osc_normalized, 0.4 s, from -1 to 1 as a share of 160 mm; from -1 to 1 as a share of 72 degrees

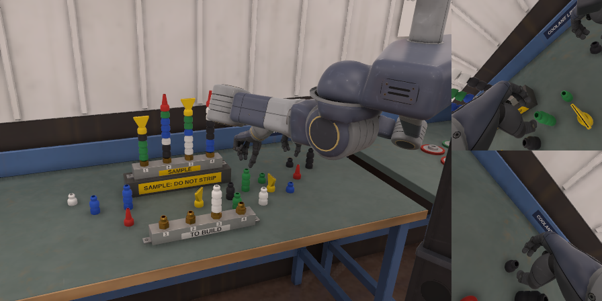R 568 -413 918, 5 -12 -99, 96 -25 8, 38, tips 15 20 124, 24 73 125, 7 74 125, -10 40 66, -21 39 60. L 570 -133 969, 12 6 -99, -92 38 -9, 38, tips 15 -20 125, 24 -73 125, 6 -73 125, -10 -40 66, -22 -39 59. Base. Camera -221 866 1555, 61 -68 -40, -74 -67 2

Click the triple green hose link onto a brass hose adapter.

[0.000, 0.000, 0.000, 0.000, 0.000, 0.000, 0.21, 0.000, 0.000, 0.000, 0.000, 0.000, 0.000, 0.000, 0.000, 0.000, 0.000, 0.000, 0.000, 0.000, 0.000, 0.000, -0.003, 0.011, -0.209, 0.000, 0.000, 0.000, 0.50, 0.001, -0.052, 0.000, 0.000, 0.052, 0.000, 0.000, 0.050, 0.000, 0.000, 0.000, 0.000, 0.000, 0.000, 0.000, 0.000, 0.000, 0.000]
